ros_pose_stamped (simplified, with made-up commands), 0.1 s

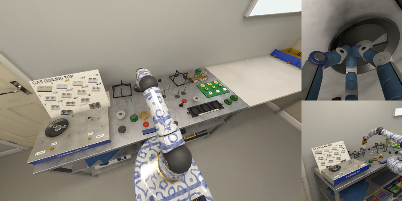R 748 -3 889, 31 0 -95, 95 -1 31, 0, tips 0 -8 147, 7 3 147, -6 3 147. Base. Camera 13 128 1595, 61 -19 -77, -31 -95 0
pose: {position: {x: 0.7481, y: -0.0026, z: 0.8890}, orientation: {x: 0.701, y: 0.696, z: 0.110, w: 0.111}}
gripper: {position: 0.0000}
thumb: {thumb_x: 0.0000, thumb_y: -0.0083, thumb_z: 0.1470}
index: {index_x: 0.0066, index_y: 0.0031, index_z: 0.1472}
middle: {middle_x: -0.0060, middle_y: 0.0028, middle_z: 0.1474}
base: {forward: 0.0000, left: 0.0000, turn_left: 0.000}

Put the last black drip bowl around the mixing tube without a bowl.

pose: {position: {x: 0.7477, y: -0.0030, z: 0.8814}, orientation: {x: 0.701, y: 0.696, z: 0.110, w: 0.112}}
gripper: {position: 0.0006}
thumb: {thumb_x: 0.0000, thumb_y: -0.0042, thumb_z: 0.1449}
index: {index_x: 0.0010, index_y: -0.0001, index_z: 0.1439}
middle: {middle_x: -0.0004, middle_y: -0.0005, middle_z: 0.1441}
base: {forward: 0.0000, left: 0.0001, turn_left: 0.000}
